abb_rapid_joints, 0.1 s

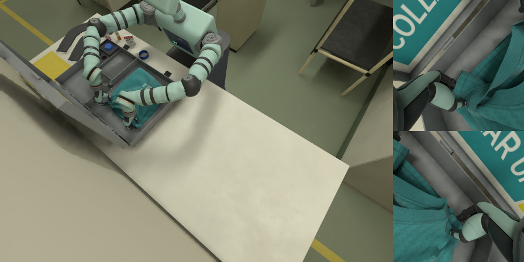R joints 113 47 -85 73 -117 89 -154, 662 -107 28, -36 0 -93, 93 0 -36, 6, tips 14 31 104, 18 49 105, 3 50 105. L joints 116 48 -91 74 117 -84 76, 663 112 29, -35 -1 -94, -94 0 35, 7, tips 10 -31 104, 18 -49 105, 3 -52 106. Torso joints 97. Base. Camera 767 663 906, -28 -27 -92, -62 78 -4
T_ROB_R: MoveAbsJ [112.6,47.0,-85.2,73.3,-117.3,88.5,-154.0], vmax, fine, tool0;
T_ROB_R: g_MoveTo 5.9;
T_ROB_R: Set_thumb [13.6,30.8,104.0];
T_ROB_R: Set_index [17.8,48.8,105.1];
T_ROB_R: Set_middle [3.2,49.7,105.0];
T_ROB_L: MoveAbsJ [115.7,47.8,-90.8,73.5,116.8,-84.1,76.2], vmax, fine, tool0;
T_ROB_L: g_MoveTo 6.9;
T_ROB_L: Set_thumb [9.7,-30.6,104.3];
T_ROB_L: Set_index [18.2,-48.5,105.3];
T_ROB_L: Set_middle [3.3,-51.6,105.8];
Set_torso [96.6];
Set_base [0.0,0.0,0.0];

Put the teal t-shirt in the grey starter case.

T_ROB_R: MoveAbsJ [112.3,47.0,-85.2,73.7,-118.0,87.4,-153.0], vmax, fine, tool0;
T_ROB_R: g_MoveTo 17.5;
T_ROB_R: Set_thumb [12.6,22.8,104.0];
T_ROB_R: Set_index [17.8,55.8,105.1];
T_ROB_R: Set_middle [3.2,55.7,105.0];
T_ROB_L: MoveAbsJ [115.5,47.7,-90.8,73.4,115.9,-83.4,76.1], vmax, fine, tool0;
T_ROB_L: g_MoveTo 16.7;
T_ROB_L: Set_thumb [13.7,-22.6,104.3];
T_ROB_L: Set_index [17.2,-55.5,105.3];
T_ROB_L: Set_middle [3.3,-54.6,104.7];
Set_base [0.2,0.0,0.0];
